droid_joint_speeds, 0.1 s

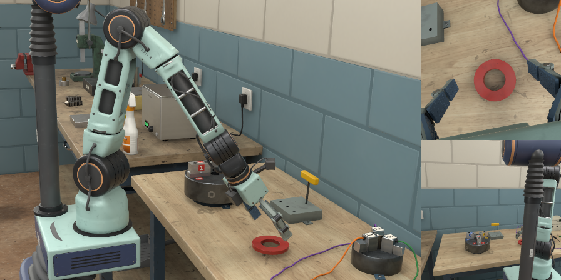R joints 44 6 13 140 74 19 -105, 440 -139 70, 56 5 -83, 10 -100 0, 132. Torso joints 293. Base. Camera -259 -1382 690, 37 89 -27, 93 -38 3

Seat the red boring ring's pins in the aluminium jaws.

[-0.01, 0.00, 0.00, 0.00, -0.01, 0.00, 0.01, 0.04, 0.000, 0.000, 0.000, 0.00]
